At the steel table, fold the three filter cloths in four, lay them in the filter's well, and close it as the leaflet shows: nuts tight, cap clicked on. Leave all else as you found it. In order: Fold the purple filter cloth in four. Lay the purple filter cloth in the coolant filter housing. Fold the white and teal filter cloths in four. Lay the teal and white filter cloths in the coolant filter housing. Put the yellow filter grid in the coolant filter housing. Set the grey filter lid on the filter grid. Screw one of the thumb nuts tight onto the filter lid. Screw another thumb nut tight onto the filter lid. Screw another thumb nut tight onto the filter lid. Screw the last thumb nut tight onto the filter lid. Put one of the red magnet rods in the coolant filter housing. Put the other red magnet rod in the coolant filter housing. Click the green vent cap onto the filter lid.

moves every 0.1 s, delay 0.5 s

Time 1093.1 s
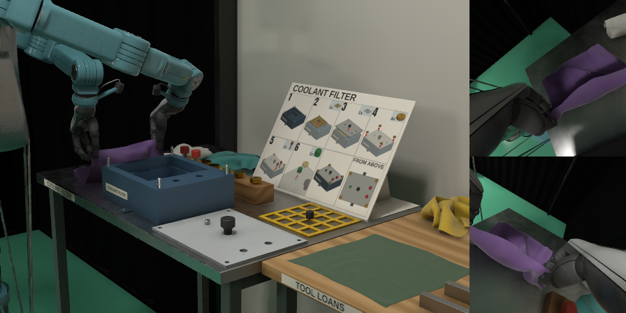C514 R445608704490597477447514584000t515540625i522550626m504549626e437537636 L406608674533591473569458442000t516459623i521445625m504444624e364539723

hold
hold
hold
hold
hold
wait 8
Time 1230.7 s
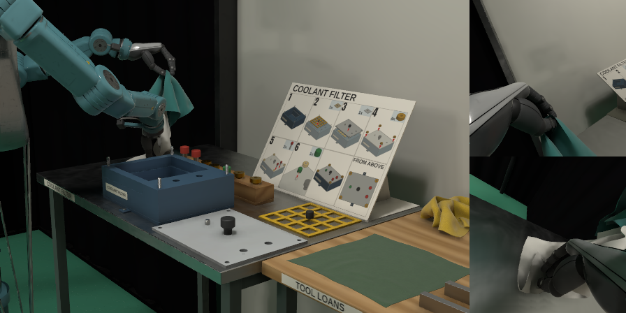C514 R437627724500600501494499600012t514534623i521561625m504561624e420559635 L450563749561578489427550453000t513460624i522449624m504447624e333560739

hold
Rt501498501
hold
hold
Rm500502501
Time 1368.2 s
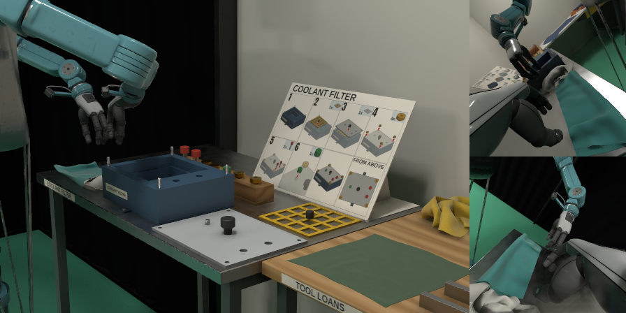C514 R420598689488599501457494590040t515520624i521575625m504575625e445539599 L396609724507600493428510569043t515482624i521424625m504424625e314536764

R518490479499513509500m500499500 L524502486500493500500
R519492478501514510500t500497500 L527503483500493500500e527502490
R519493478501513510500 L528503482500493500500
R519492478501513510500 L527503483500492500500
R519492478501513510500 L527504483500492500500
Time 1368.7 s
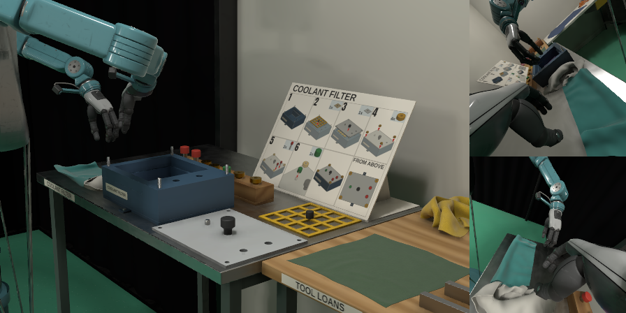C514 R426590681476597495475499597034t515523624i521572625m504574625e447532590 L403607724506600495424507564043t515482624i521424625m504424625e319535763

R519493478501513510500 L527504483501493499500
R519493478500514510500 L527503482501493499500
R518492478500514510500 L527503483500492500500
R518492478501513510500i500499500 L527503483500492500500
R518493478501513510500 L523505482500493499500
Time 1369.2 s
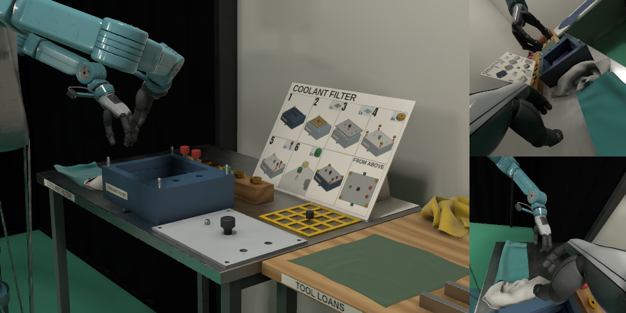C514 R437584668457590504503496600037t515521624i521573626m504573626e445529575 L418608715505600495415507552043t515482624i521424625m504424625e332537758

R518494478501513510500 L519507482500494499500
R517496479501510508500 L516509483500495500500
R516499480502507506500 L516509483500495500500
R514500481502506505500 L517508482501494499500
R513501482502505505500 L515508483501495499500e514504478
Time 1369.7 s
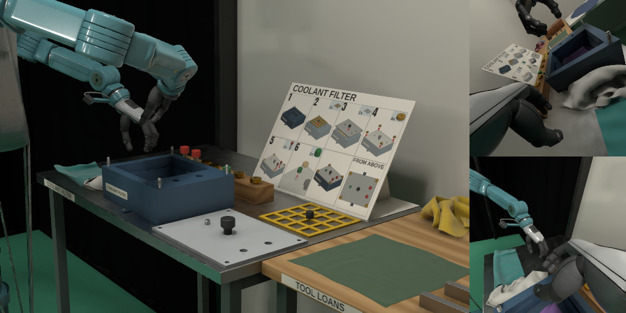C514 R445580658445582516525498597037t515521624i521573626m504573626e440525563 L431610707506600497409507541043t515482624i521424625m504424625e344541747

R509500489502503503500 L509505490500497500500
R503501496 L504501497
hold
hold
hold
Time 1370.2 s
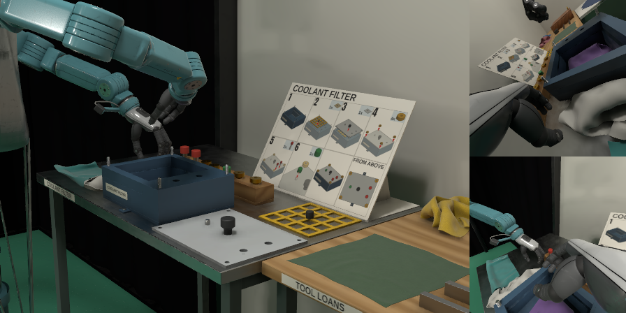C514 R455578647438572530543500590037t515521624i521572626m504573626e436521556 L442615697507600497405507530043t515482624i521424625m504424625e352546736

hold
L500506499500501500500
L500511498501502501500
L500514496501502501500
L501514496500502502500
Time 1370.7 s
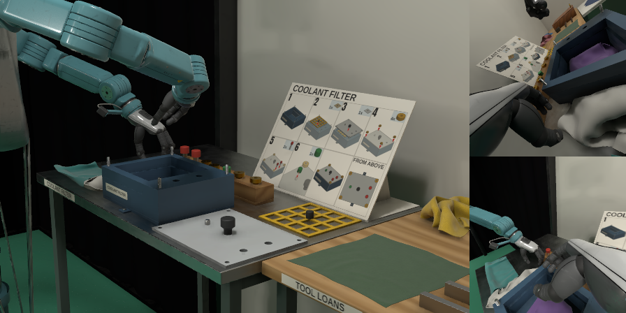C514 R456578645437571532545500590037t515521624i521572626m504573626e436521555 L443615695507600497404507529043t515482624i521424625m504424625e355546732

L501514496500503502500
L501512497
L500511498501501500500e500508490
L500509499e498509490
L500509499e500506491
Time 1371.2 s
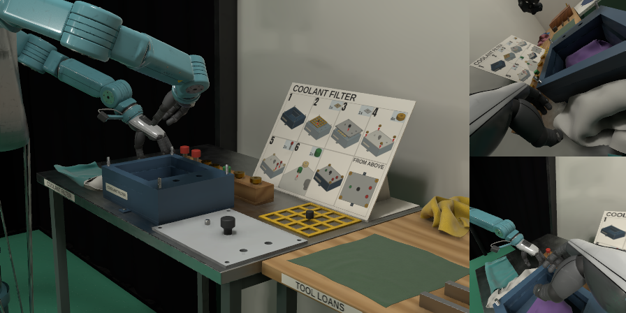C514 R456578645437571532544500590037t515521624i521572626m504573626e436521555 L443620694505600498405505531043t515482624i521424625m504424625e356547730

R500500500 L501508499500500500500e501503493
hold
L500502500
hold
Lt501498500
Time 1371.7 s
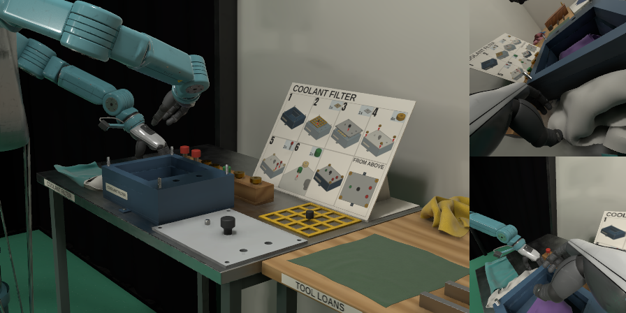C514 R456578645437571532544500590037t515521624i521572626m504573626e436521555 L444626693504600498406504533043t515482624i521424625m504424625e357550724

Lt501492500i500504500m500502500
Lt501486498i500508499m500504499
Lt502480496i500512498m500506498
Lt500502500i500499500m500501500
Lt499510502i500495501
hold
Lt499510502
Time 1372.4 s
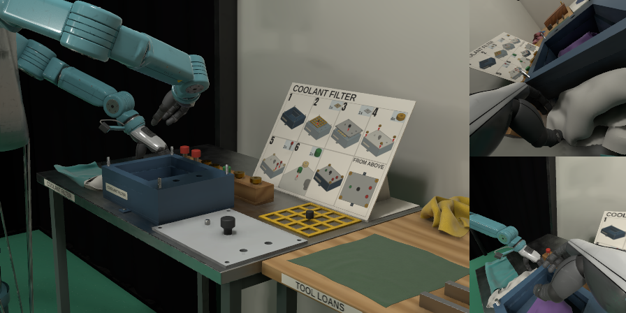C514 R456578645437571532544500590037t515521624i521572626m504573626e436521555 L444627692503600499406503533041t515481624i521426625m504425625e357550722

Lt500503500i500502500m500502500
Lt500497500i500502500m500501500
Lt501492499i500504500m500502500
Lt501486498i500507499m500503500
Lt501481496i500510498m500505499
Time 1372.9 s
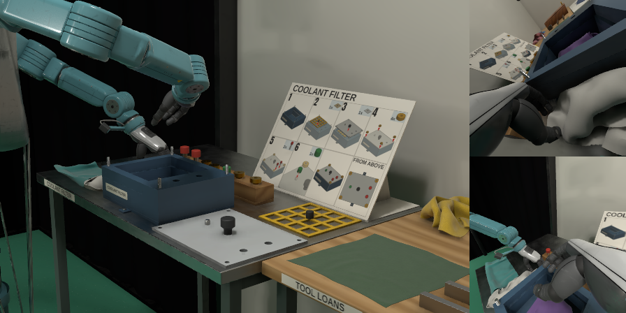C514 R456578645437571532545500590037t515521624i521572626m504573626e436521555 L444627692504600498406504533036t515478624i521426625m504427625e357550722

Lm500505499
Lt500494498m500504499
Lt500501501i500501500m500502500
hold
Lt500503502i500499501
Lt500497499i500503500m500503500
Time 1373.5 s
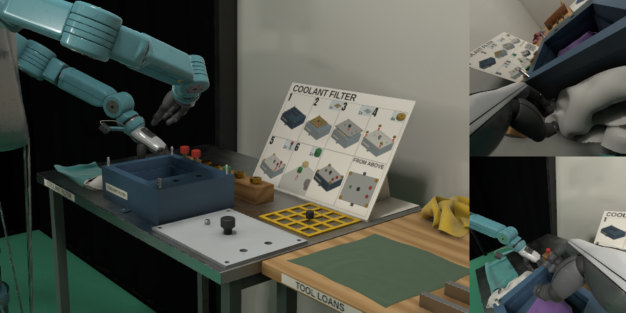C514 R456578645437571532544500590037t515521624i521572626m504573626e436521555 L444628693503600499406504533015t516464622i521436624m504431624e357550722

Lt501493498i500506499m500504499
Lt501490497i500508498m500505499
Lt501491497m500505499
Lt500493498i499505499
Lt500493498m500503500
Li499506499m500502500
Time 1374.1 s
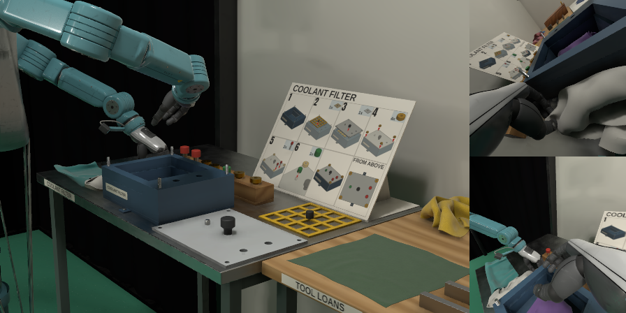C514 R456578645437571532544500590037t515521624i521572626m504573626e436521555 L444628692504600498406504533011t516463622i521438624m504434624e357551722

Lt501492497i500507498m500503500
hold
Lt501491497i500508498m500503500
hold
Li500508497
Lt501490496i500509497m500502499
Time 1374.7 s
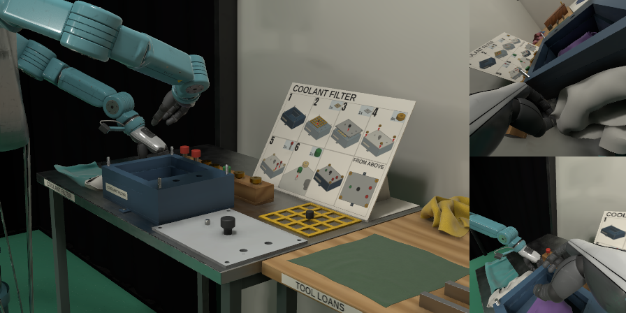C514 R456578645437571532544500590037t515521624i521572626m504573626e436521555 L444628692504600498406504533000t516456621i520442624m504441623e357551722

Lt501489496
hold
hold
Lm500502500
hold
L500500500i499510497
L500499500i499510496
L500498500t501489495
Lt501488495i499510496
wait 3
L500498500
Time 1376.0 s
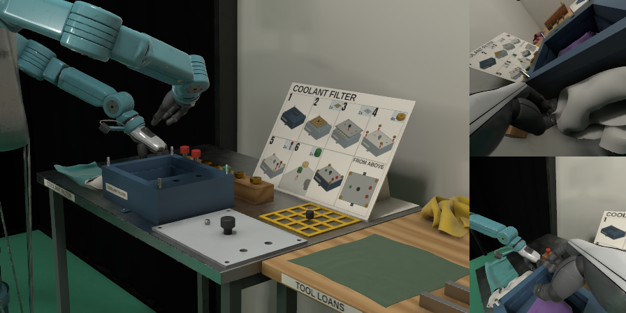C514 R456578645437571532544500590037t515521624i521572626m504573626e436521555 L444627692504600499406504533000t516456622i521443625m504446623e357550722

L500496500
L500493500
L500491500
L500489500
L500488500
L500488500
L500488500
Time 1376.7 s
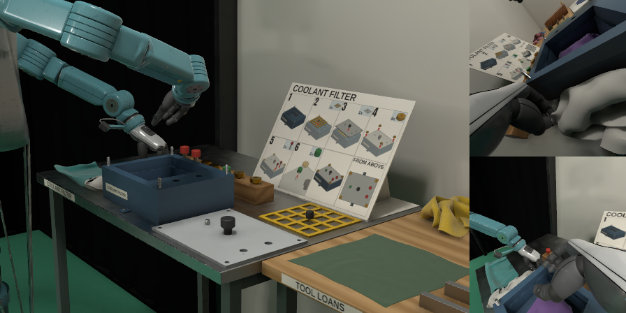C514 R456578645437571532544500590037t515521624i521572626m504573626e436521555 L444626692504600498406504533000t516456622i521443625m504446623e357550723

L498487500
L495484501
L492482501
L491482501
L490482501
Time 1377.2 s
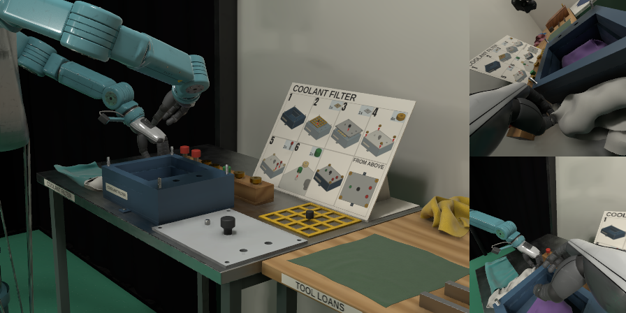C514 R456578645437571532544500590037t515521624i521572626m504573626e436521555 L444620693504600499406504533000t516456622i521443625m504446623e357548727

L491482501
L493486500
L497493500
hold
L500500500
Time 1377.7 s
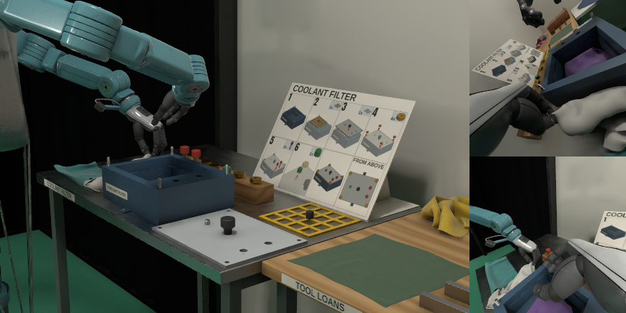C514 R456578645437571532544500590037t515521624i521572626m504573626e436521555 L441612693504600499406504533000t516456622i521443625m504446623e354546733

hold
hold
L498488501500500501500
L495476502e501485511
L494471503501500502500e500482513
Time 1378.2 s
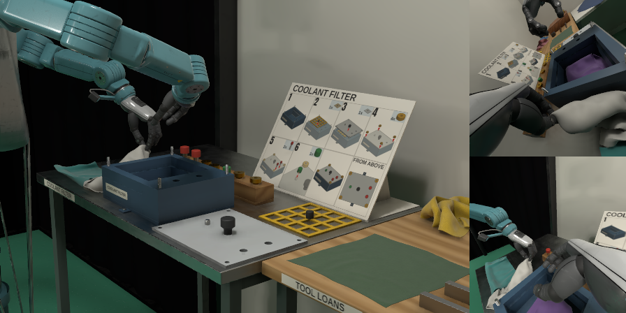C514 R456578645437571532544500590037t515521624i521572626m504573626e436521555 L438606693504600499406504533000t516456622i521443625m504446623e352544737

L494471504
L495471503500500502500
L495471502
L493474501
L491476499
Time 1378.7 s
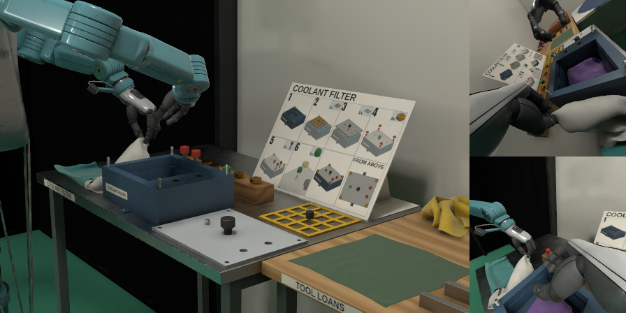C514 R456578645437571532544500590037t515521624i521572626m504573626e436521555 L437600694503600499406503533000t516456622i521443625m504446623e352541740

L490478499
L491478498
L491479498
L491478498
L490478498e499485507
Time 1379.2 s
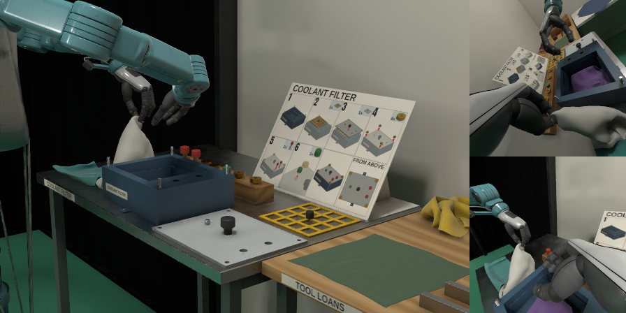C514 R456578645437571532544500590037t515521624i521572626m504573626e436521555 L434586695501600499406501533000t516456622i521443625m504446623e351534745

L490480498e499486506
L494487499
hold
hold
hold
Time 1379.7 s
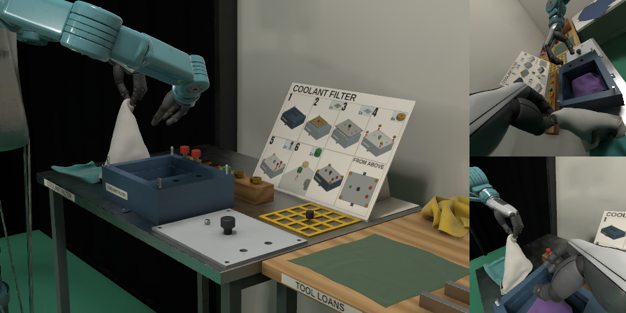C514 R456578645437571532544500590037t515521624i521572626m504573626e436521555 L428574694501600499406501533000t516456622i521443625m504446623e349529749

hold
hold
hold
hold
hold
